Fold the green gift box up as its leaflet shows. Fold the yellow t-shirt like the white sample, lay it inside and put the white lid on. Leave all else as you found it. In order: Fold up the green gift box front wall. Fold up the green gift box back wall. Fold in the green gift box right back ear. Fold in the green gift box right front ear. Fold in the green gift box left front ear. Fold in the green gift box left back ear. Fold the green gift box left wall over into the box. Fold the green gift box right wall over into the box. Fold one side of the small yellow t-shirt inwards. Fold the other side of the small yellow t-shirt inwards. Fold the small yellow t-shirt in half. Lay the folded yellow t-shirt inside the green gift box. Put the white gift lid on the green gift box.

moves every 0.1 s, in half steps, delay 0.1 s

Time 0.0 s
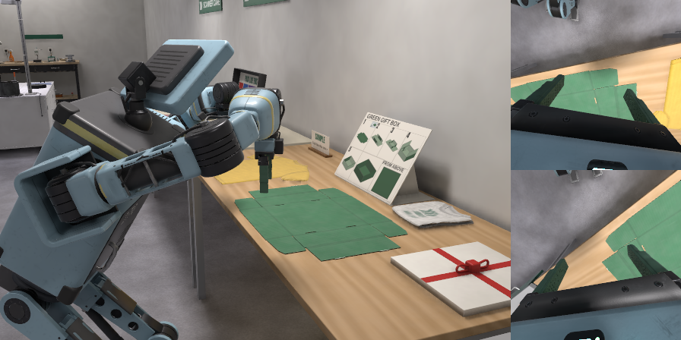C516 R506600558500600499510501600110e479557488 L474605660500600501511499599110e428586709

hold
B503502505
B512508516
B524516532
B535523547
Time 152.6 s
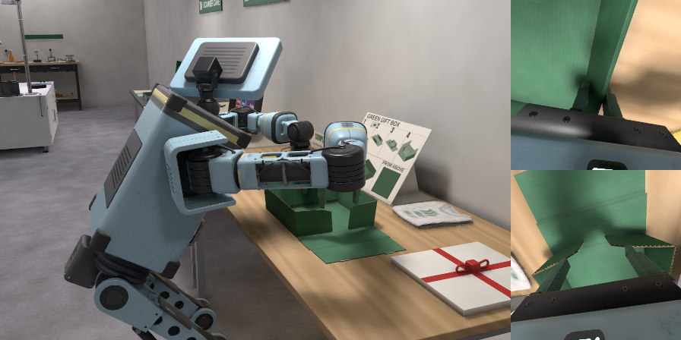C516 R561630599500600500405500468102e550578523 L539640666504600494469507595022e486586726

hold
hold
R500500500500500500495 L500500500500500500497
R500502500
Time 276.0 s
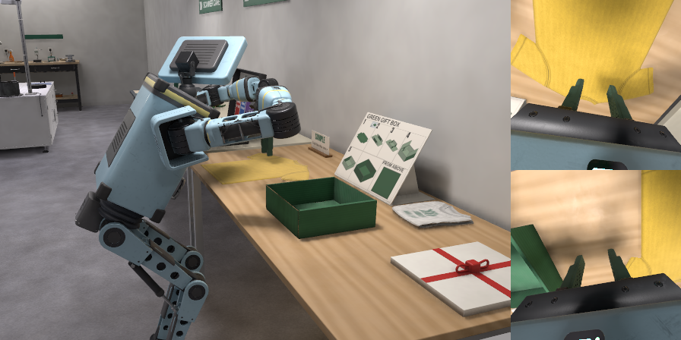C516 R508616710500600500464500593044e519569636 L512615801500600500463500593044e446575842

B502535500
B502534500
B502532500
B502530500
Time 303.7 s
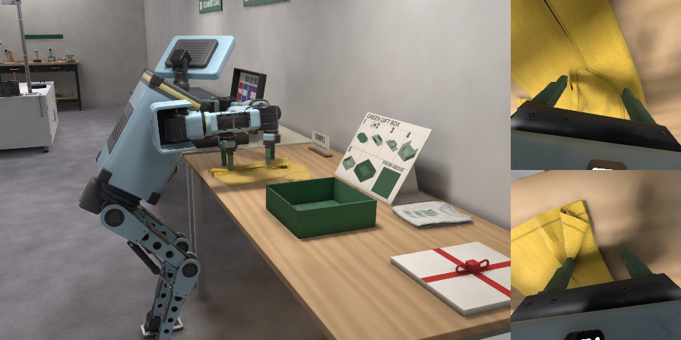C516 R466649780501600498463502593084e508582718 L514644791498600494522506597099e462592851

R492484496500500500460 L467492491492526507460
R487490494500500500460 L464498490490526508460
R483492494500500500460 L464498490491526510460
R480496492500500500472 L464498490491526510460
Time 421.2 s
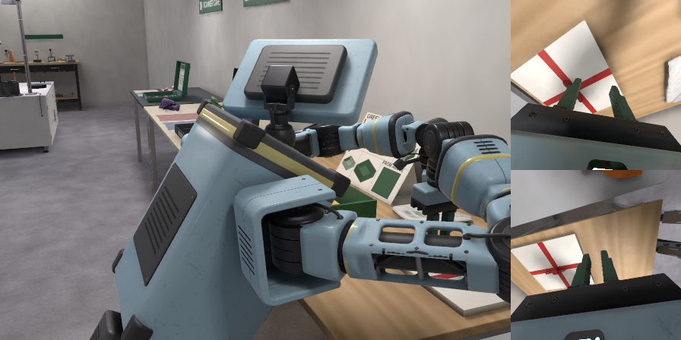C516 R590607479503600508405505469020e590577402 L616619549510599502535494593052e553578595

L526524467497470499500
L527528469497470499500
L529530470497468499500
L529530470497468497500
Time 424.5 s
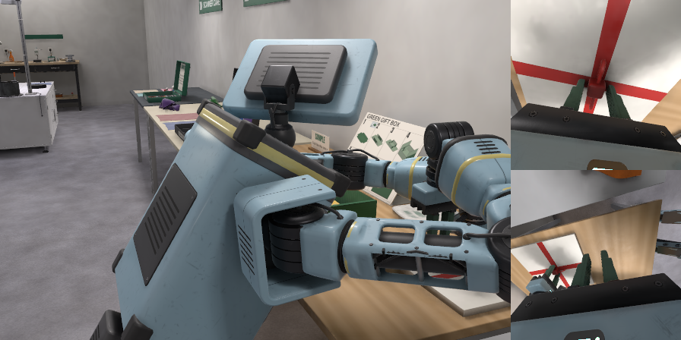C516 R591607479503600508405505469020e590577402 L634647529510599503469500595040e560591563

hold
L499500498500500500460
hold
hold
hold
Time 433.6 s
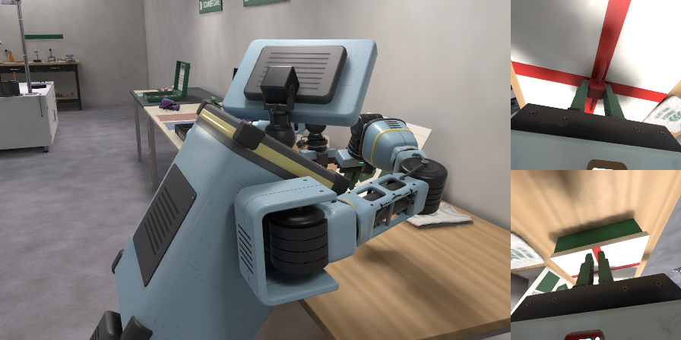C516 R565613589487591540405500468009e584579493 L550627634504599490595499533027e472587644

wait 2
L500520500500500500528
L500514500
L501502502
R500500500500500500540 L498492501
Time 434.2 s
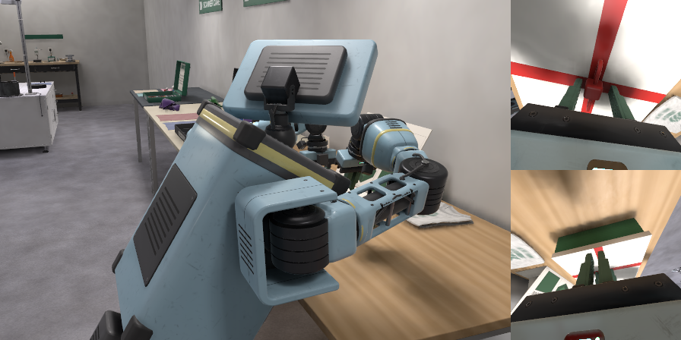C516 R565613589487591540405500468009e584579493 L550628634504599490595500532055e472587644

R498498488498500501540 L500480500
R497496475497500499540 L500468500
R497492463497500497531 L498458501
R496490455495500498500 L495450504
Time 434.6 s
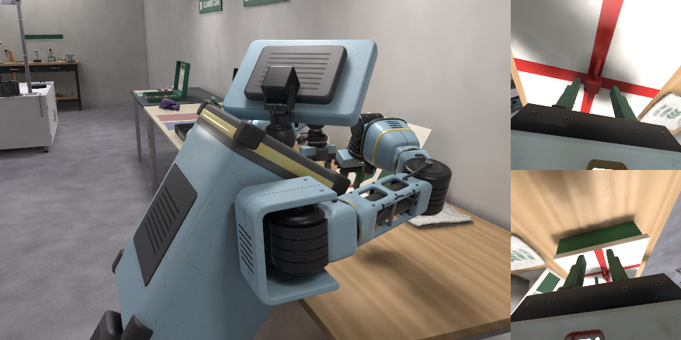C516 R565613585487591539405501468045e585579491 L550623634504599490595499533055e472586645

R495490453493500498500 L485454512
R495492451494500500500 L475464518
R495492451494500500500 L465474526498500501500
R495492451493498498500 L458478531
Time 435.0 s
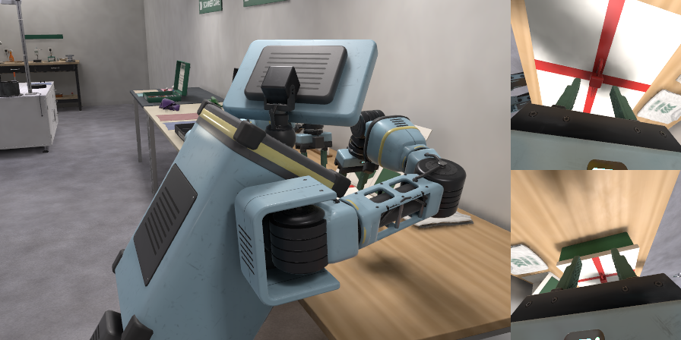C516 R564610573489593535405500468055e590578483 L545613638504599490595500533055e469584644

R495492453493500498500e514484469 L454482532
R495492453495500498500 L454482532498500501500
R495490451495500498500 L454482532
R495492451493500498500 L454484532
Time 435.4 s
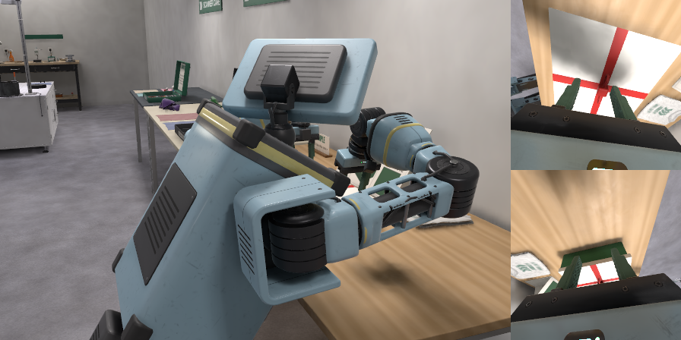C516 R562608563490595531405501468055e593575476 L534609645504599488595500533055e461583643

R495490453493500498500 L454482532499500498500
R495490453494500500500 L454482532497500499500
R494492455494498500500 L457484529
R496494461 L465486526
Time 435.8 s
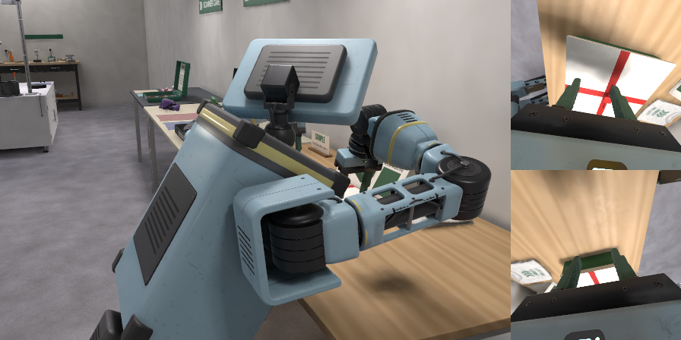C516 R561606553491596527405500468055e595574471 L526605652505599487595500533055e455582642

R497494469496500500500 L472488521
R499496479 L480492514
R498498490497500499500 L490496508
hold
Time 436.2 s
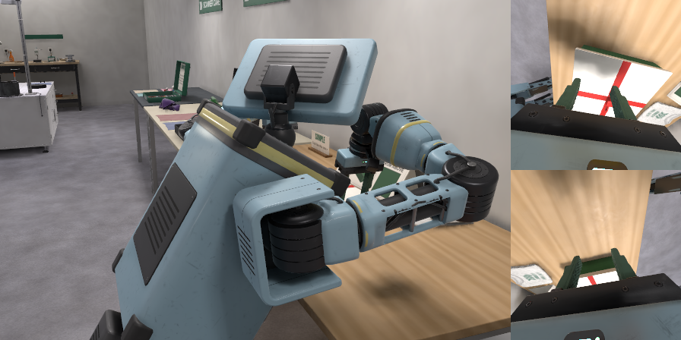C516 R561605547492597525405500468055e596573467 L520603656504599487595500532055e451582641

R500500500
hold
hold
hold
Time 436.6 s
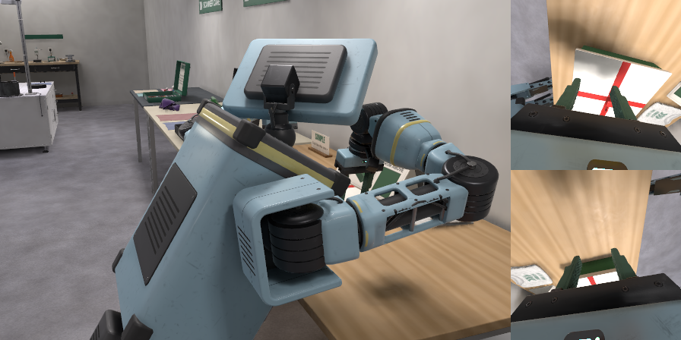C516 R561605547492597524405500468055e596573467 L520603656504599487595500533055e451582641

hold
hold
hold
hold
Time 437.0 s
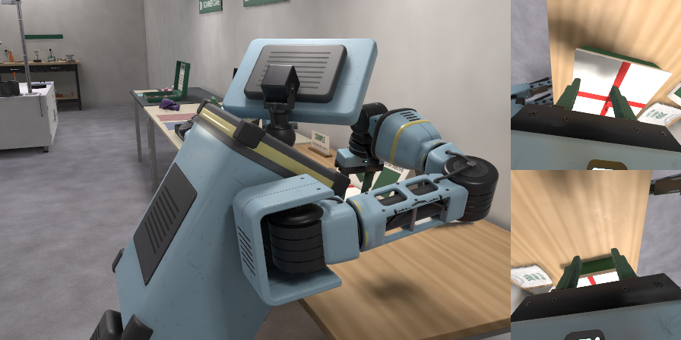C516 R561605547492597524405500468055e596573467 L520603656504599487595500533055e451582641

done
